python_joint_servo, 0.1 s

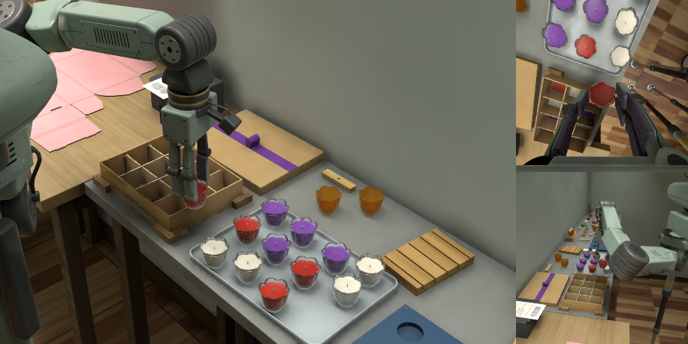R joints -40 103 65 132 63 98 -9, 498 -157 129, -1 -1 -100, -100 -3 1, 45. Torso joints 588. Base. Camera -365 -751 877, 72 39 -58, 48 -88 0
arm.servo_j([-0.701, 1.801, 1.130, 2.306, 1.095, 1.717, -0.151])
arm.gripper.move(0.045)
torso.move(0.588)
base.move(0.000, 0.000, 0.000)

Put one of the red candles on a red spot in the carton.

arm.servo_j([-0.864, 1.764, 1.155, 2.354, 1.137, 1.712, 0.068])
arm.gripper.move(0.042)
